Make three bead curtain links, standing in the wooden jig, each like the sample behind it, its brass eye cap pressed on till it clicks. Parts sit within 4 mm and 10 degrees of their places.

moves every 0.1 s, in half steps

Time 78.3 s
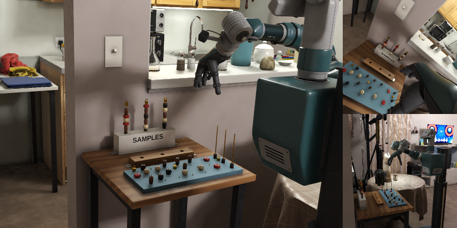C515 R529561575500600500452500587096t515488623i521606624m504606625r487607622l472604602e615520592

R499500497
R499496497
R499488497e502490501
R498474496e502476501
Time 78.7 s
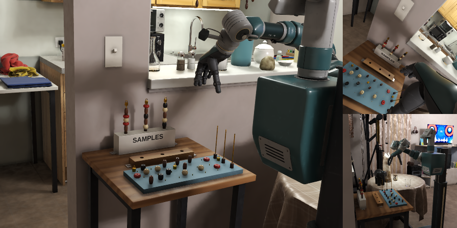C515 R529559575500600500452500587096t515488623i521606624m504606625r487607622l472604602e615519592

R498464496e500466500
R499456497e501460498
R499448497e503458499
R499452497e502460501
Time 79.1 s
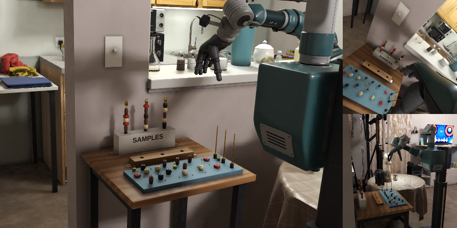C515 R529549575500600500451500587096t515488623i521606624m504606625r487607622l472604602e615511592

R499456497e500458500
R498458496e502458501
R498458496e502460501
R501460496e502462501
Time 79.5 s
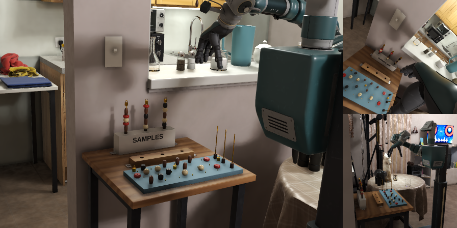C515 R529540575500600500451500587096t515488623i521606624m504606625r487607622l472604602e615501592

R499460497e502462501
R499458497e502460501
R498458496e502460501
R498460496e502462501
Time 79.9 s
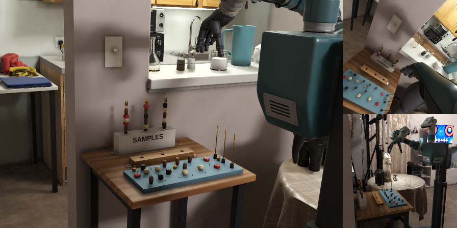C515 R529531575500600500451500587096t515488623i521606624m504606625r487607622l472604602e615492592

R499462497e502462501
R499458497e502460501
R501456496e502460501
R499456494e502460501
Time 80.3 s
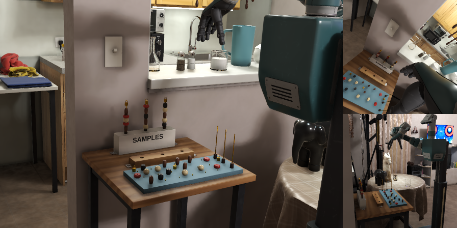C515 R529522575500600500452500587096t515488623i521606624m504606625r487607622l472604602e615483592

R498462496e502462501
R498472496e501466503
R499484497e501480503
hold
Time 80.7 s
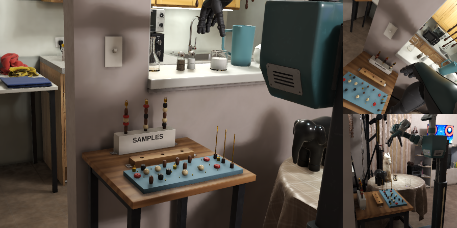C515 R529517575500600500452500587096t515488623i521606624m504606625r487607622l472604602e615476592

hold
hold
hold
hold
B500503500
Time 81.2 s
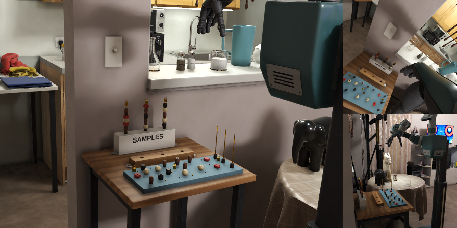C515 R529517575500600500452500587096t515488623i521606624m504606625r487607622l472604602e615476592

B502513501
B505528501
B507541502
B508550503
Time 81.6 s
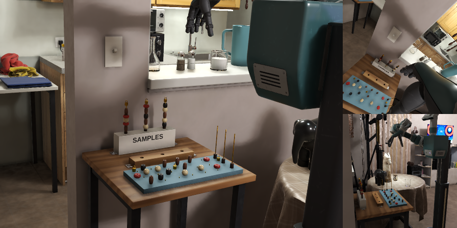C515 R517517570500600500451500587096t515488623i521606624m504606625r487607622l472604602e604476589

B509552503
B508549502
B507540502
B504526501
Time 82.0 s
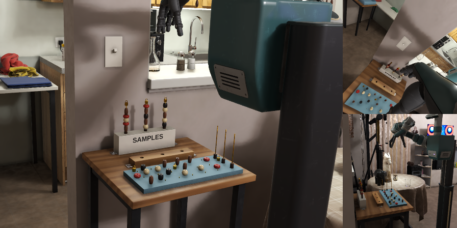C515 R496517562501600500450500587096t515488623i521606624m504606625r487607622l472604602e584476582

B502511500
hold
hold
hold
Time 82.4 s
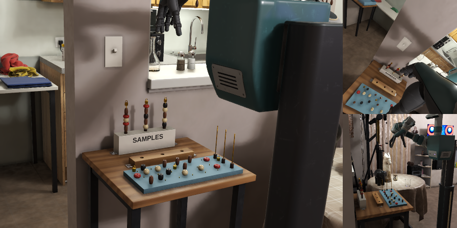C515 R497517563500600500451500587096t515488623i521606624m504606625r487607622l472604602e582476581

hold
hold
R495500494
hold
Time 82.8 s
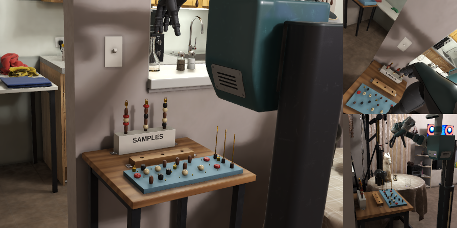C515 R495517562500600500451500587096t515488623i521606624m504606625r487607622l472604602e581476581

hold
hold
hold
Rr500499500
Ri501500500m501500500r500482501l500495503
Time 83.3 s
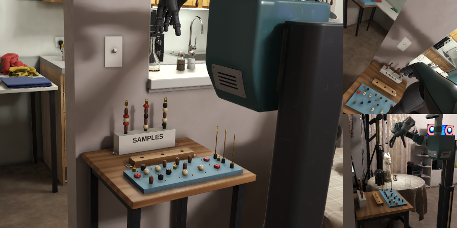C515 R496517562500600500451500587096t515488623i521606624m504606625r487606622l472604602e581476581

Ri502500500r501452490l503467506
Ri502500500m502500500r502439461l507440489
Rr502459450l507445459
Rr501485464l502474455
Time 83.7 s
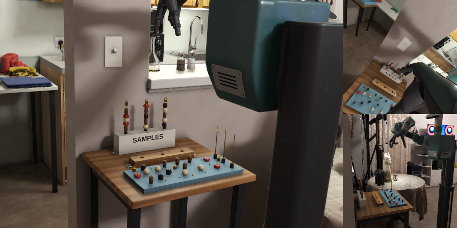C515 R496517562500600500451500587096t515488623i523605624m506606625r489541585l478542589e581476581

Rr501498483l501496472
Rl500501491
Rt500502501i500495501m500498500r500500495l501500497
R498502496t500507501i500489501m500492500
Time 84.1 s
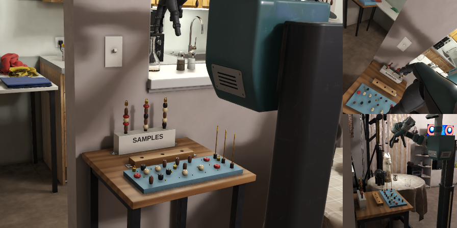C515 R496517562500600500451500587096t515488623i523604625m506606625r490540567l479539561e581476581

R498504496t500511501i500486501m500488500
R500504497t500513501i501488500m500488500
Rt500512500i501489500m500488500
Rt500512500i500489500m500488500
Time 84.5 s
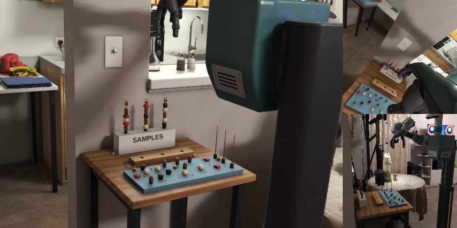C515 R496518563500600500451500587070t515503625i524587626m506591625r490540566l479539560e581477581

R499500494t500512500i500489500m500488500
Rt500512500i500488500m500488500
Rt500510500i500488500m500488500
Rt500509500i500488500m500488500
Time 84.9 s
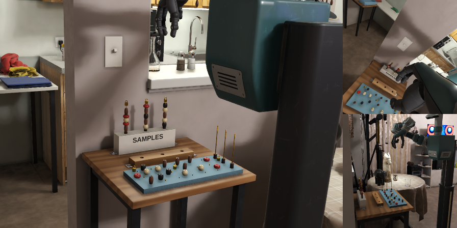C515 R496518562500600500451500587040t515518625i524571626m506575625r490540566l479539560e581477581

R496502492496500502500t500510500i500494500m500489500
R493508483488500504500t500510500i500496500m500495500
R491514471478500507500t500504500m500497500
R486518461470500508500t500501499i500498499e503524510
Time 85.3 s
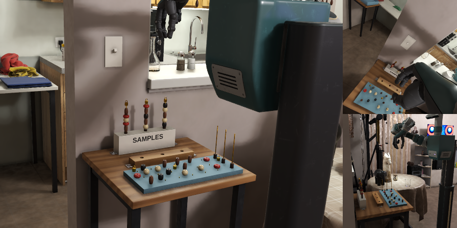C515 R494520559497600491451507587021t515528625i524564626m506565625r490540566l479539560e581479582

R483520448460500511500t500508497i499495498m500494498r500501498l500501498e506530512
R481520437448504515500t500502500i500501500m500499500r500501500l500500499e508540513
R480514427438506515500i500502501e507550515
R479502419428508515500r500500501l500500501e511554515
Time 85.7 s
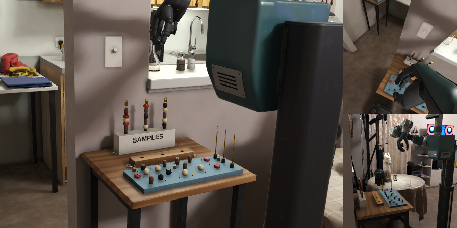C515 R490523545488589456451534580017t515531624i524563625m506563625r490540566l479539559e582487585

R479488416420512517500e514562515
R479470416409518514500e517570514
R480448425399522512500e519574511
R480428442390526510500e520584507
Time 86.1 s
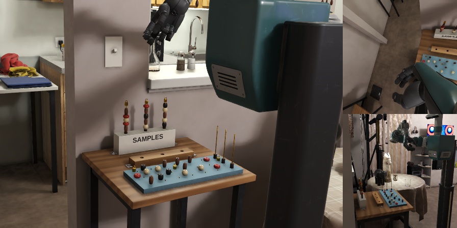C515 R485515526472541413454573550018t515530624i524564626m506563625r490540566l478539560e584500587

R480410466383528506500e522588503
R481400499375532500500e528586498
R481394538369534495500e532590493
R485402580362534490500e538594488
